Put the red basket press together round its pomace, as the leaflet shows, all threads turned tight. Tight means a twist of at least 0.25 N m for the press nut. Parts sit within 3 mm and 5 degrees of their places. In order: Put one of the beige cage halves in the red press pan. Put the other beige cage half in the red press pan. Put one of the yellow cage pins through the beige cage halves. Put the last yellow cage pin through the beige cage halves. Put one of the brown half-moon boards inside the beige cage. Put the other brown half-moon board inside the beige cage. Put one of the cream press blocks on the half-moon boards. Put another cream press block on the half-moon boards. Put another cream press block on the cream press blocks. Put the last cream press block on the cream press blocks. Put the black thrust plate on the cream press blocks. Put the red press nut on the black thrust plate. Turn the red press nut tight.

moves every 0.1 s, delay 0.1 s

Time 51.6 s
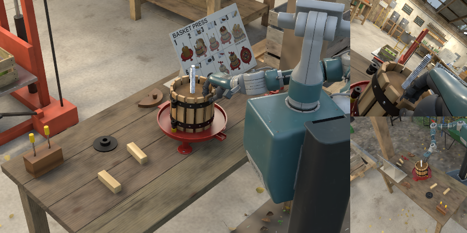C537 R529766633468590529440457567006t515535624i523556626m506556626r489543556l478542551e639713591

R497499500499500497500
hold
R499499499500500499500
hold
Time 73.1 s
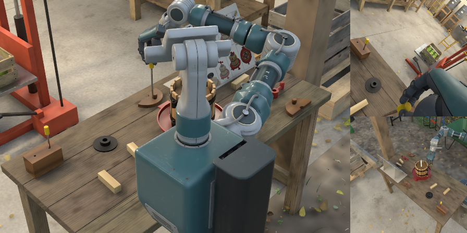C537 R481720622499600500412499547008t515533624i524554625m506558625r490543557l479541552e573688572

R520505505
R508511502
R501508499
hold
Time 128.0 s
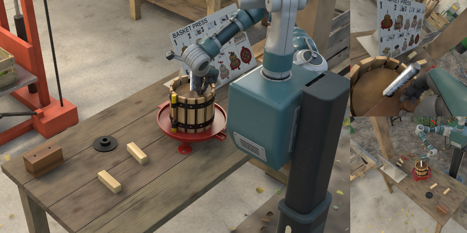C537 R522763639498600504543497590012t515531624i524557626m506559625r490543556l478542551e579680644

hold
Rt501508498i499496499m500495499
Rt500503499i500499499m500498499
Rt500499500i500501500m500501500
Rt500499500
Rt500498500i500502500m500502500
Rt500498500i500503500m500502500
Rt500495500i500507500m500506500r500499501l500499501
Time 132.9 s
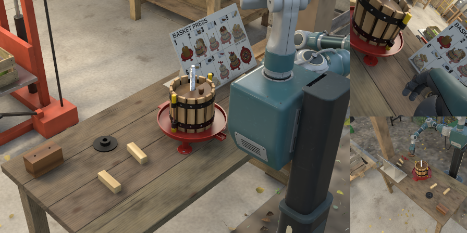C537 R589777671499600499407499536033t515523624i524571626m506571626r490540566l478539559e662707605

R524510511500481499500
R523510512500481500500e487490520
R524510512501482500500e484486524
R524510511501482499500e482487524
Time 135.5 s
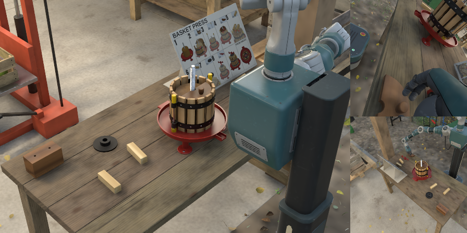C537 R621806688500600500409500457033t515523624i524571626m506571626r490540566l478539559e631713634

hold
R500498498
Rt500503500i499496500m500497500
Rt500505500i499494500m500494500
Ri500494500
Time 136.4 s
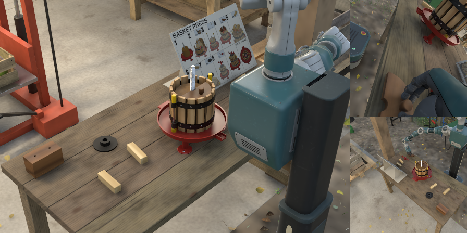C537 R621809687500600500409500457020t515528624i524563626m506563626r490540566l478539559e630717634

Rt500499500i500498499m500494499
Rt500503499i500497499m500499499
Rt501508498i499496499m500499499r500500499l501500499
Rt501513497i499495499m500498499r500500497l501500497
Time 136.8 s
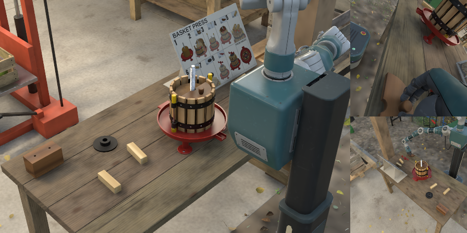C537 R621809687500600500409500457015t515529625i524559625m506558626r490540566l478539559e630717634

Rt501510498i499496499m500497499
Ri499495499r500500497
Ri499494498m500496498r500500497l500500498
Rl500500498
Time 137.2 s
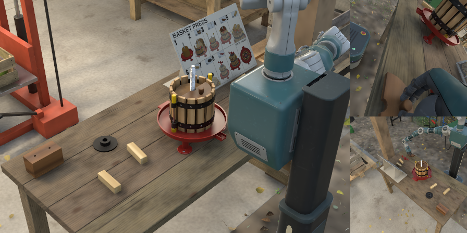C537 R621809687500600500409500457013t515531624i524559626m506559625r490540563l479539556e630717634

Rr500500497l500501498
Rt501510497r500500497l501501498
R499497497l500501498
R499492497r500501498l500501498
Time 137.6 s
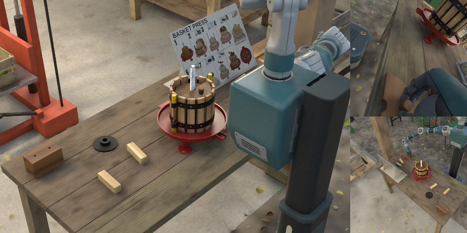C537 R621809687500600500409500457013t515531624i524558626m506558625r490540559l479540554e630717634

R498486498e507495497
R492481497t502511497i498494498m500496498l500501499e512490494
R485478495r499501499l500501499e514488494
R476475495t502512497i498493498
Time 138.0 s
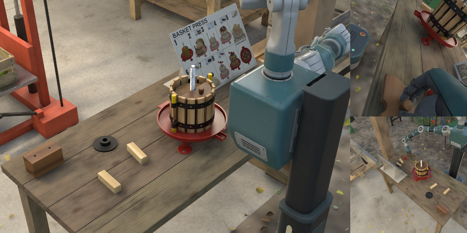C537 R620804687500600500409500457012t515531624i524559626m506558625r491541557l478541552e634713633

R470473494r499501499
R465470493r500502499
R462468493500501500500
R460466493
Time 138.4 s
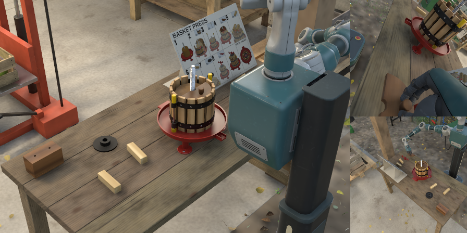C537 R608793685500600500409500458012t515531624i524559626m506558625r490542556l478542551e640706629

R459465492
R459465492
R459465493500501500500
R458466493
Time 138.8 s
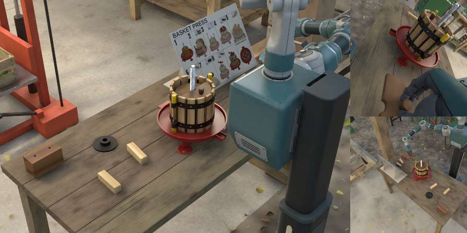C537 R590778683501600500409500458012t515531624i524559626m506558625r490543556l478542551e643702628

R457467494
R457468495500501500500
R456469496
R455470497
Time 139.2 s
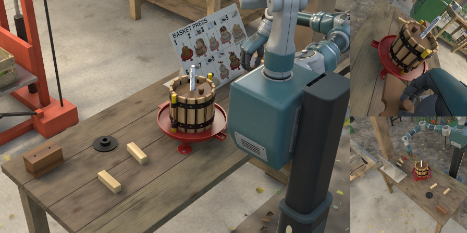C537 R571764681501600500409501460012t515531624i524559626m506558625r490543556l478542551e639702631

R454472498e476496515
R454473499501501500500
R453474500
R453476499
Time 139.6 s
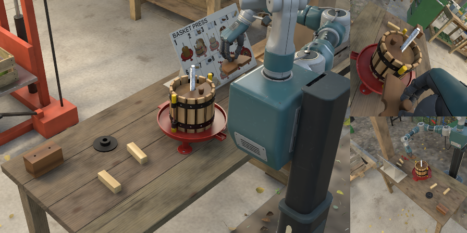C537 R551752681501600500408501460012t515531624i524559626m506558625r490543556l478542551e629700637

R452477499
R451481494500501500500
R451487487
R453495479e472497507
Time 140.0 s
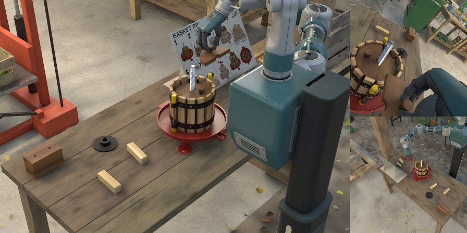C537 R530742681501600499408501461012t515531624i524559626m506558625r490543556l478542551e613699643

R456502472e476498505
R459508467501501501500e480501504
R464513465e484504502
R476515465
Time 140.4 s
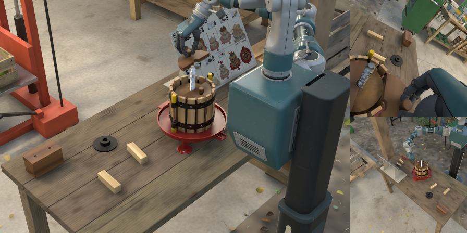C537 R509743671501600500408501462012t515531624i524559626m506558625r490543556l478542551e602698646

R488516468
R499514477
R506511485t501512496i499492497m500497499
R505505492
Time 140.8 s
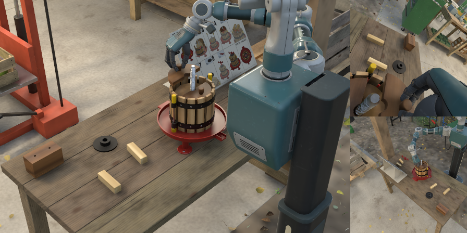C537 R502749659501600500408501462012t515531624i524559626m506558625r490543556l478542551e601700646

hold
hold
hold
hold
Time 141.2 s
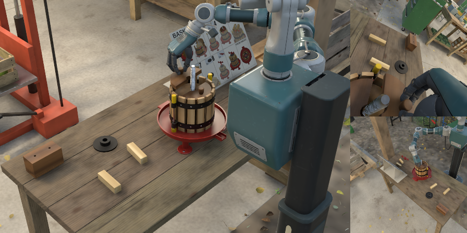C537 R504752656501600500407501462012t515532624i524559626m506559625r490543556l478542551e602701646

R501500499
hold
hold
hold
R504501497498501500500
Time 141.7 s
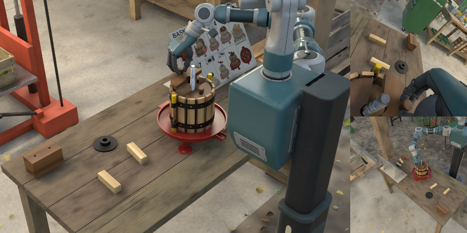C537 R504752657501600500407501462012t515532624i524559626m506559625r490543556l478542551e603701646

R508503495497503500500
R509505495497503500500
R506507496
R502510497499501500500
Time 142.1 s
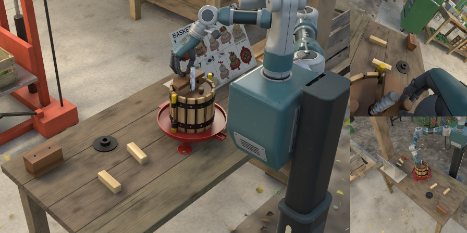C537 R507753655501600496406499465012t515532624i524559626m506559625r490543556l478542551e605702645

R500513498
R500514499500500500500
R500512499
R500510498
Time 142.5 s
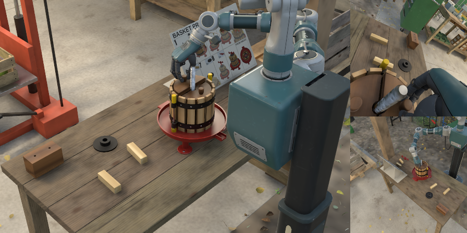C537 R507760655500600495406499466012t515532624i524559626m506559625r490543556l478542551e606704645

R500507498t503511497
R500503498
hold
hold
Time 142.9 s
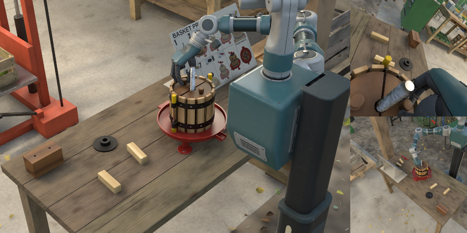C537 R507762655500600495406499465012t515531624i524559626m506559625r490543556l478542551e606705645

hold
R500500498t501506499i499496499m500498500
Rt499500500i500499500m500499500
Rt500499500i500501500m500501500
Rt500499500i500502500m500502500
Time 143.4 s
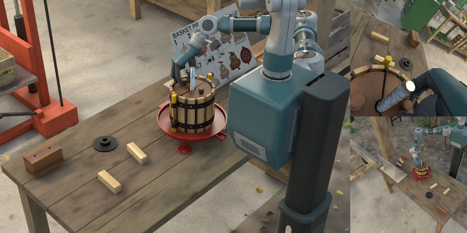C537 R507763655500600495406499466015t515530625i525559626m506559626r490543556l478542551e606706645

Rt500499500i500503500m500503500
Rt500498500i500503500m500503500
Rt500494500i500508500m500507500r500498504l501498502
Rt500496500i499506500r500499503l500499503
Rt500499500r500498507l501498506
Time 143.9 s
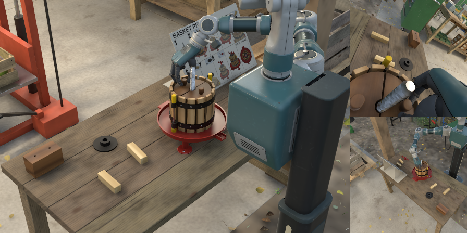C537 R507763655500600495406499466022t515527625i525564626m506563626r490543557l478542551e606706645

Rl500499504
R500496499r500500504e501496500
R500490499r500500502l500500502e502493500
R499482500r500500502
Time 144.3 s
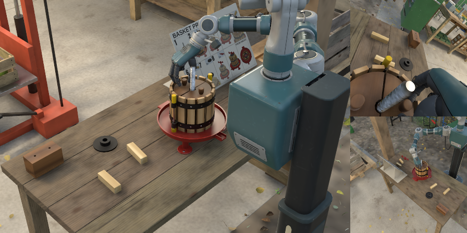C537 R507762655501600495406499466027t515526625i524568626m506567626r490541563l478540557e606705645

R498477501l500500502
R496476503r500499501
R495480504
R495486502r500500501
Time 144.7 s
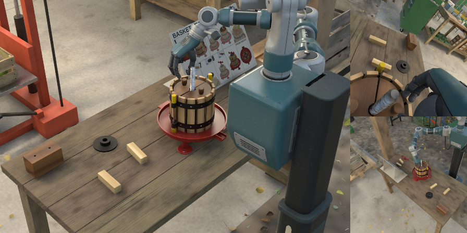C537 R506754656500600495406499466027t515526625i524568626m506567626r490541565l478540559e605702645

Rl501499501
R500498499
hold
hold
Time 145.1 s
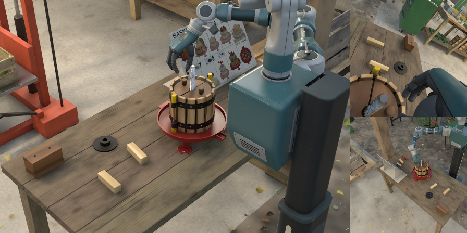C537 R505750657500600495406499465027t515526625i524568626m506567626r490540566l479539560e604701645

Rt500498501i500503500m500501500
Rt500484502i501519499m500511500r500499505l500500501
Rt500462497i500541493m499533497r498509529l501499513
Rt500448486i498548487m498549490r496544547l497520539
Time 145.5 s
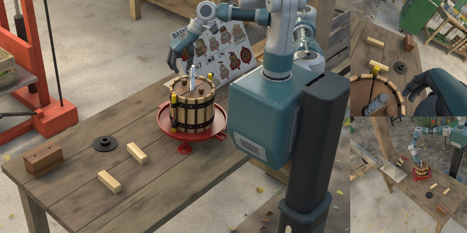C537 R505750657500600495406499465036t515521626i524574626m507570626r490540568l479539560e604701645

Rt500458482i497538484m498544486r496579535l492562539
Rt497474484i497522487m498531485r499575510l489581510
Rt500490492i499511493r501547490l493562486
Rt501496496i500505497r501518491l499526484
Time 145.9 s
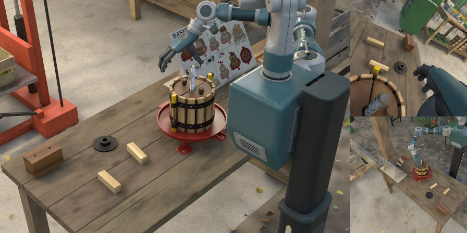C537 R505750657500600495406499465096t514468610i521625610m504624613r486611614l471595604e604701645

Rr501508495l501508492
R494499498501502500500t500501501i500498501m500499500r500500501l501502498
R485497497502506501500t500505503i500495503m500498501r500498502
R473494496503510501500t500502501i500496503m500498502r500498502
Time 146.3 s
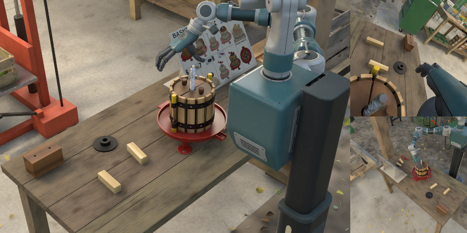C537 R504750657500600496406499467096t515464607i521629608m504630608r487630606l470622587e603701646

R463492496504514501500t500504504i500496504m500493506r500495504l502496505
R458493493504516501500t500509507i500492507m500489509r500490508l502491509
R460495488505517501500t500509508i500489508m500488509r500489508l502491509
R465499483505518500500t500509506i500493505m500490507r500495504l501496504e474483499
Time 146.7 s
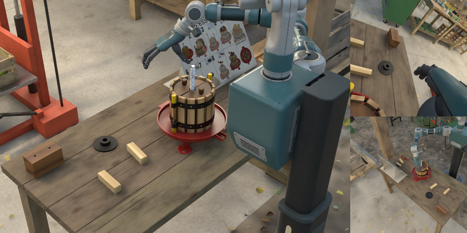C537 R489747656499600500401499485096t515470612i521623613m504623614r487623611l471618591e593698647

R470502477505518500500i500494504m500495503r500495503l500496503e472482498
R475505472506518500500t500504502m500497502e472488497
R478508469505518500500i500495502m500498501r500497502
R481512468505518500500t500511503i500489504m500494502
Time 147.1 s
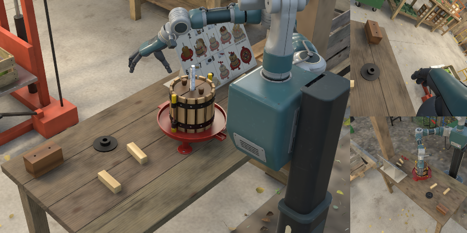C537 R476748648501600508401500512096t515480619i521614620m504614621r487615617l472611597e581692646

R483516469505518499500t500497498i500500501m500501500
R485520469504518499500t500501500i500501500m500500501
R488525471504518499500t500511503i500496501m500498501
R491530472504518498500t500499500i500502498m500501499
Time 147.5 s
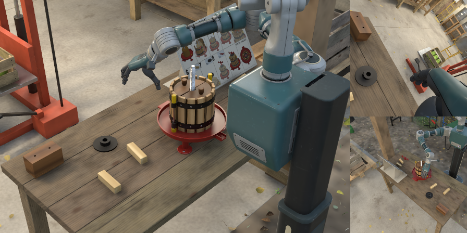C537 R468755635506599514408500538096t515482619i521611622m504612622r487614618l472611598e566692643

R494535474504518498500i500504498m500502499e462517485
R495537475504518498500
R495538475504518497500
R495539475504518497500e463526475
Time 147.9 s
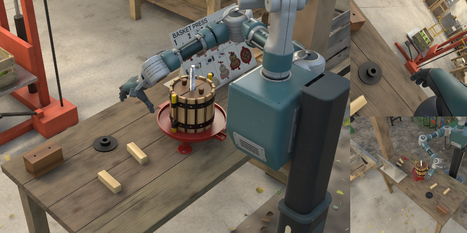C537 R465770624513598517422500562096t515482619i521612620m504613622r487614618l472611598e550700637

R495540475503517497500e463526471
R496541479502514497500
R497542486502510498500
R499537492501505499500
